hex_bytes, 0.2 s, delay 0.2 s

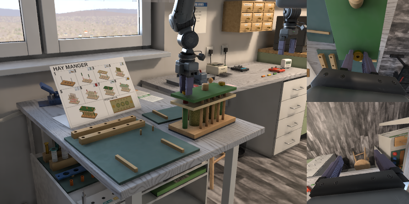R 728 211 1574, 0 100 0, -81 0 -58, 94. L 134 312 1133, 0 100 0, 50 0 -87, 29. Base. Camera 1253, 0 30 95, 100 0 0

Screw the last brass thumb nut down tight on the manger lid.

80080080080080080000080080080080080080092E800800800
